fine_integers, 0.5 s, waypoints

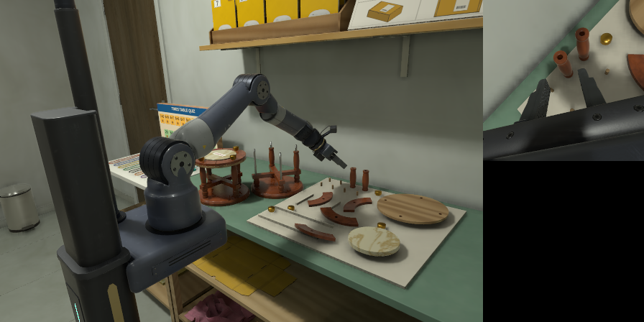R 811 -60 122, 59 -41 -70, -57 -82 0, 42. Base. Camera -372 -745 583, 65 70 -31, 72 -70 -7
81140,-6004,12150,25755,-7962,10905,4228,0,0,0

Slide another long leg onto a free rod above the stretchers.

85823,-9174,6644,25768,-7916,10976,4228,-3,5,-2
